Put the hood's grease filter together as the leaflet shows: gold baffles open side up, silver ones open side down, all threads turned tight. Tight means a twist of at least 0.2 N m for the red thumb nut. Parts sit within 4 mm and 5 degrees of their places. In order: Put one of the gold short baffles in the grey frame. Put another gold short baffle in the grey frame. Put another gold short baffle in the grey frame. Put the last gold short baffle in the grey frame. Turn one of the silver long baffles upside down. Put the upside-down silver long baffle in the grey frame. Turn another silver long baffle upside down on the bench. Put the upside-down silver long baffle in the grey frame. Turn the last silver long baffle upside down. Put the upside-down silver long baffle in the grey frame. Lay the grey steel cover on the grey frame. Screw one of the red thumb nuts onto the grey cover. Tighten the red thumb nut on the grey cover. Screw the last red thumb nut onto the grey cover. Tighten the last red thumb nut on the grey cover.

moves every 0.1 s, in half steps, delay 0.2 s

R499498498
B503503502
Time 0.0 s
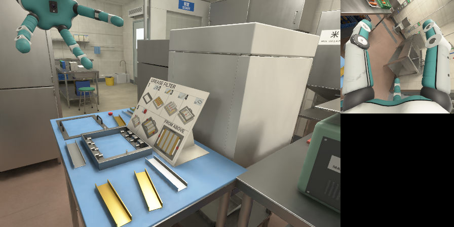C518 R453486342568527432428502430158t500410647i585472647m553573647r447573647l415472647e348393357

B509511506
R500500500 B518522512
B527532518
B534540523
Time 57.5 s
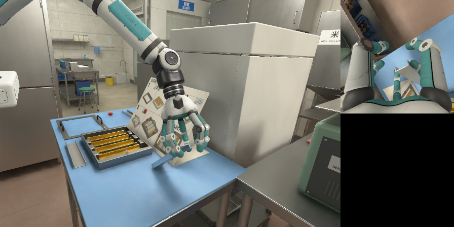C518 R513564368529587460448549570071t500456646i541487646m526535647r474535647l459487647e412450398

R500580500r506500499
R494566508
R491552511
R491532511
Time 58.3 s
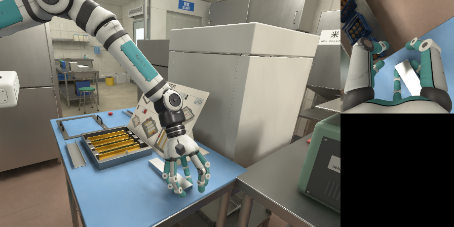C518 R515592366530587460448550569072t500456646i541487646m526536647r474536647l459487647e422467397

hold
Rm493499499r506499499
hold
R496496501r506498499
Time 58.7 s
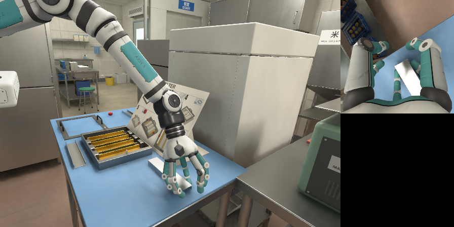C518 R515592366530587460448550569072t500456646i541487646m526536647r474536646l459487647e422467397

hold
Rm493498498
hold
hold
hold
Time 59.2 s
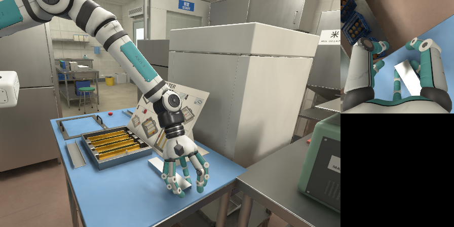C518 R515592366530587460448550569071t500456646i541487646m526535646r474536646l459487647e422467397

R499496498t500496500i504499500m496502499r504501499l496499500
Rt500493500i507497500m499506500r502505500l493497500
R500494497t500491500i509497500m501509500r499508500l491497500
R500494497t500494500m501508500r499508500
R500494497m502506500r498506500
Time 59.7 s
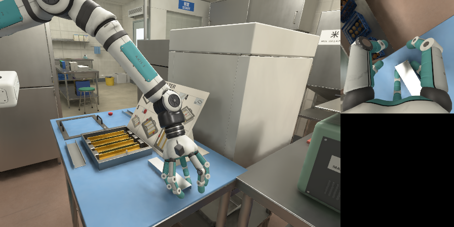C518 R515591366530587460448550569079t500452646i545485646m527539646r473539646l455485647e422467397

R500494497m502504500r498504500
R499492498m502503500r497503500
R499492498m503499500r497499500
Rm502497500r498498500
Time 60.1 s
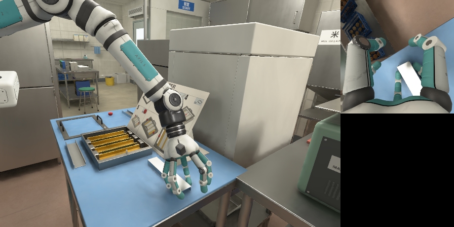C518 R516590365530587460448550569091t500447646i550484646m529546646r471546646l450484647e422467396

hold
Rr500498500
hold
R497496500
R496486501
R491476508
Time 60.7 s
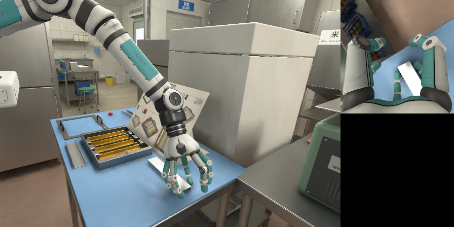C518 R516590365530587460448550569090t500447646i550484646m531543646r469543646l450484647e422467396

R471480537503500500500
R450490568504500502500
R445502575503502503500
R454512563503502503500
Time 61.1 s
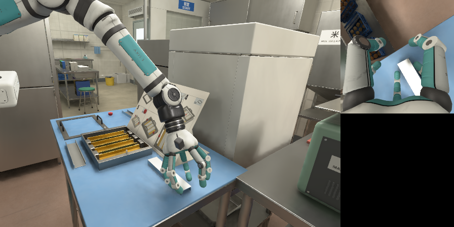C518 R513587368530587461448549570090t500447646i550484646m531543646r469543646l450484647e420463398

R469520537
R486520514
R495514504
hold
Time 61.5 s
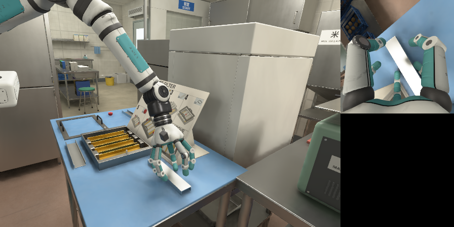C518 R504589381528588462448547571090t500447646i550484646m531543646r469543646l450484647e418458404

hold
R497498500t500502500i498500500m499499500r501499500l502501500
R496498501t500505500i495502500m497496500r503496500l505502500
R495498504i492503500
R495498504t500505500i495502500r503496500l505501500
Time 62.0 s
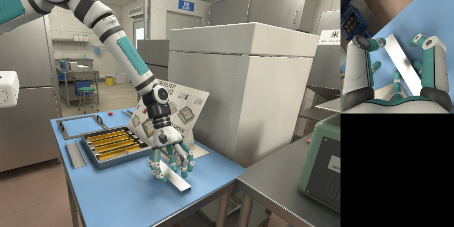C518 R503591382528588462448547571088t500448646i550484646m531542646r469542646l450484647e418459404

R495500504t500505500i495501500m497497500r503496500l505501500
Rt500505500i496501500m497497500r503496500l505501500
R496500501i497501500m497496500
Ri497501500m498498500
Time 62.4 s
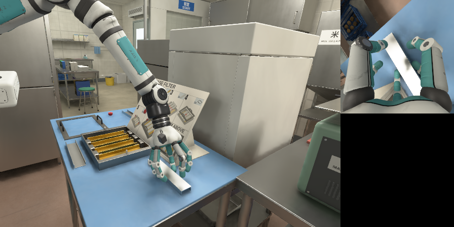C518 R503592383528588462448547571076t500455647i543486647m528538646r473537646l456486647e418459405

Rt500502499i496501499m497497499r503497499l504502499
Rt500501500i500500501m498499500r502499500l500501500
R497494500t500500501i501500500m498498500
R497484500
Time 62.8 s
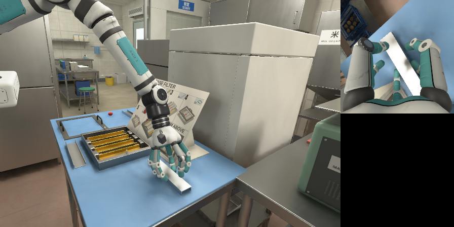C518 R503592383528588462448547571071t500458646i539487646m527536646r473535646l460487646e418459405

R498474501500498500500t500499500m497498500r503500500
R495466504
R488462510501492502500r503499500
R463456534504470505500m497499500
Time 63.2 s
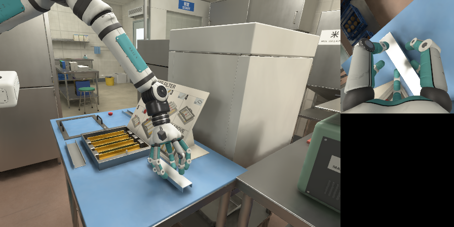C518 R503588383528588462447547571072t500457647i540487646m527535647r473535647l459487647e417457405

R436450557505448509500r504498499
R420450573506438508500m496499500
R416456577505434506500
R412464579505432503500m496498499r504499499
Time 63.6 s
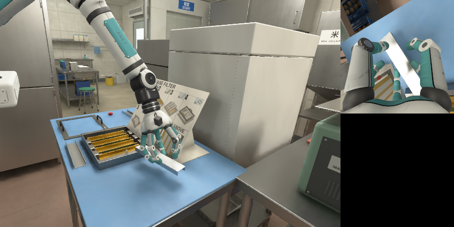C518 R491578394534591475425542551071t500457647i541487646m527535647r474535647l459487647e406441406

R412470582504432502500m495498499
R412482582504432499500
R411494583505432496500r505499499
R409506582505434496500
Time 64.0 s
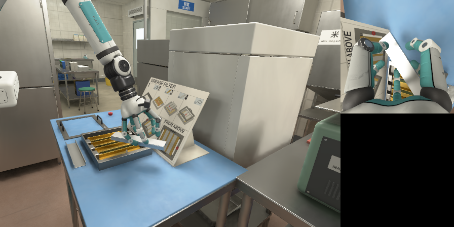C518 R474571412541591496409541510071t500457647i541487646m526535647r474535647l459487647e392429408

R408516583502434496500
R408524583500434494500m495499498
R415530579501438492500m494499498
R438538557502454493500
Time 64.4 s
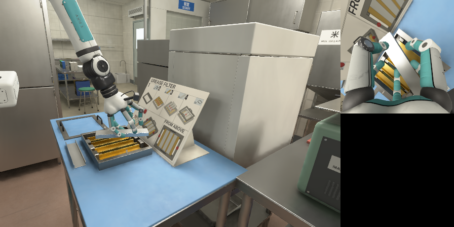C518 R458573428541590515415544472071t500457647i541487646m526535647r474535647l459487647e387426410

R462540532503472497500r506499499
R483526514502486499500
hold
Rm494499499
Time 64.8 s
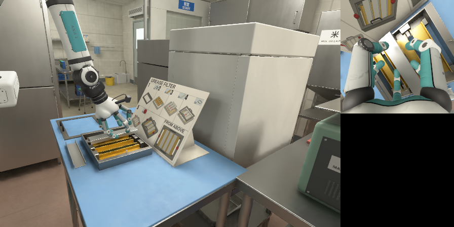C518 R446580439539588527428547449071t500457647i541487646m526535646r474535647l459487647e390428414

R497498497
hold
Rr507498499
R499500498m493499499
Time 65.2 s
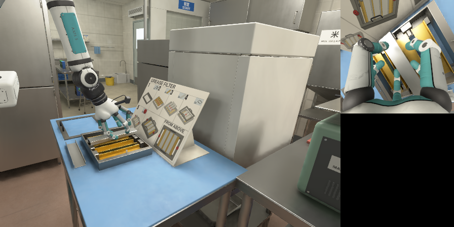C518 R446581439539588528429547448071t500457647i541487646m526535646r474535647l459487647e391429414

hold
R499500498
hold
hold
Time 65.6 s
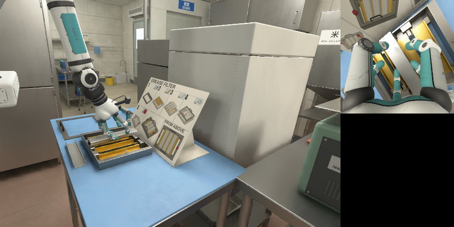C518 R446581439539588527429547448071t500457647i541487646m526535646r474535647l459487647e391429415

Rr507499499
R500500497500500503500
R502502499500502506500m493498500r508499499
R502508499498504504500m492498500
R499516498
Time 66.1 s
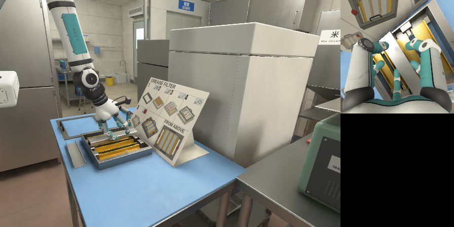C518 R446582439537589527428546449071t500457647i541487646m526535647r474535647l459487647e392429415

R499520498r508498499
R499518498m492498498
R497516497
R497514497r508498498
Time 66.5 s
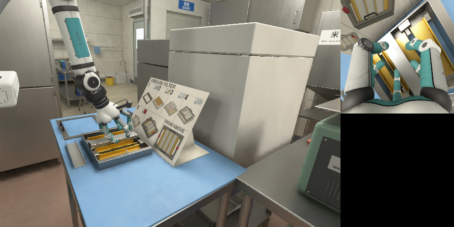C518 R447585439537589526427545449071t500457647i541487646m526535648r474535647l459487647e394431416

R499508498
Rm492498498r508498498
hold
hold
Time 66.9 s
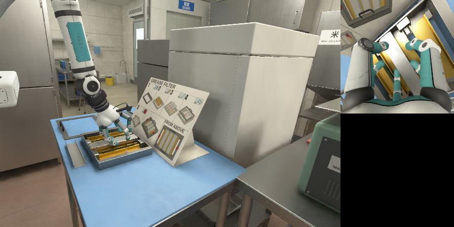C518 R447588439537589526427545449071t500457647i541487646m526535647r474535647l459487647e397434416

R500498500t500497500i504499500m494501498r506502498l497498500
Rt500493500i507498500m496505498r503505499l493497500
R501496502t500491500i509497500m499508498r501509499l491497500
R501494502m499508499r500508499
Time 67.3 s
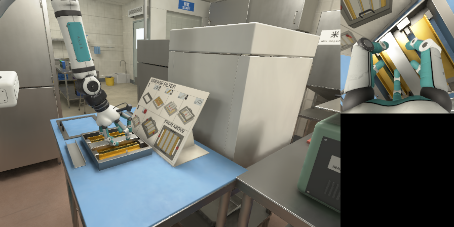C518 R447588439537589526427545449075t500454647i544486646m526537646r474537646l457486647e397434416

R501494502m500507499r499507499
R503494500m501505500r499505500
R503492500r499503500
R500492500m502501501
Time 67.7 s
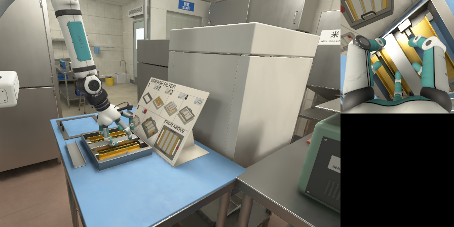C518 R447587440537589526427545449088t500447647i550484646m527544645r473544646l450484647e397433416

Rm503498501r498499500
Rm503497501r497497501
hold
hold
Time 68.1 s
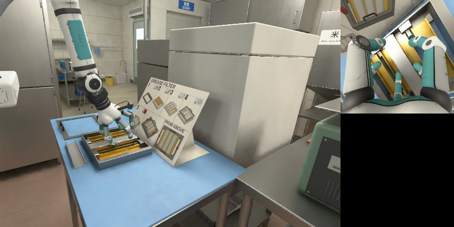C518 R448586440537589526427545449091t500447647i550484646m530544646r470545646l450484647e396433416

R499482498r500499500
R499468498r500499500
R496462495501508502500
R492466491502518506500
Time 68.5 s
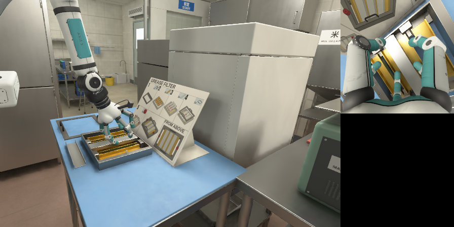C518 R448584440537589526427545449090t500447647i550484646m531543646r469544647l450484647e395432416

R482476481502540514500
R474486475503558519500
R476492478501552517500
R484496484502536512500
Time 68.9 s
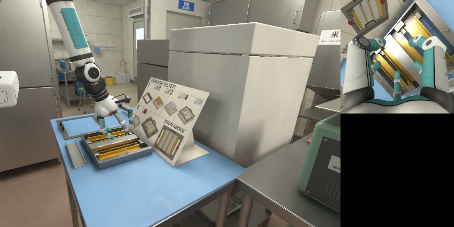C518 R445578437535591520415540467090t500447647i550484646m531543646r469543647l450484647e388426415

R488498489502528509500
R488498489502526509500
R490496488502528509500
R487494485502534509500
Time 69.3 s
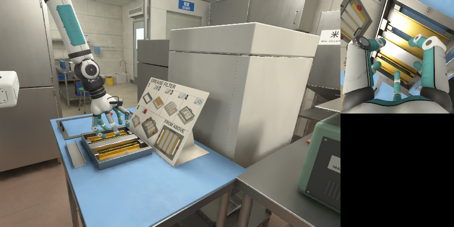C518 R442578434532594512406532493090t500447647i550484646m531543646r469543647l450484647e385425415

R482494481503546513500
R478494477503556516500
R474494472504568517500
R471492469507578520500
